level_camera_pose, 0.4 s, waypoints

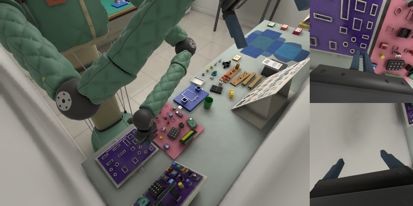R 191 157 306, 28 57 -77, -33 81 48, 110. L -86 797 416, 0 100 1, 72 0 69, 12. Camera 1649, -5 76 65, 100 6 0
R548539326528557423467581548110 L479699354500600501572500569012

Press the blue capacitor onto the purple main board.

L475702347500600500572500569000
